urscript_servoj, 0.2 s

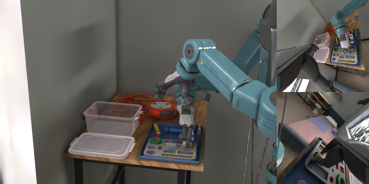R joints 32 8 -51 89 51 -71 -42, 370 56 34, -2 2 -100, -3 100 2, 8, tips 15 31 125, 15 63 125, 7 45 63. L joints 32 58 -25 132 66 -74 6, 405 216 225, 0 0 -100, -71 71 0, 96, tips 15 36 106, 21 -129 107, 4 -130 108. Torso joints 322. Base. Camera 320 1250 598, 18 -94 -30, -98 -20 1
servoj([0.5590, 0.1410, -0.8854, 1.5602, 0.8879, -1.2434, -0.7398]) # right
rq_move(234) # right
set_thumb([0.015, 0.031, 0.125]) # right
set_index([0.015, 0.063, 0.125]) # right
set_middle([0.007, 0.045, 0.063]) # right
servoj([0.5555, 1.0178, -0.4417, 2.2956, 1.1487, -1.2924, 0.1125]) # left
rq_move(0) # left
set_thumb([0.015, 0.036, 0.106]) # left
set_index([0.021, -0.129, 0.107]) # left
set_middle([0.004, -0.130, 0.108]) # left
set_torso([0.322])
set_base([0.000, 0.000, 0.0000])

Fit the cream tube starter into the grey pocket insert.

servoj([0.5593, 0.1407, -0.8851, 1.5593, 0.8888, -1.2437, -0.7401]) # right
rq_move(229) # right
set_thumb([0.015, 0.029, 0.125]) # right
set_index([0.015, 0.065, 0.125]) # right
set_thumb([0.015, 0.037, 0.107]) # left
set_middle([0.004, -0.131, 0.108]) # left
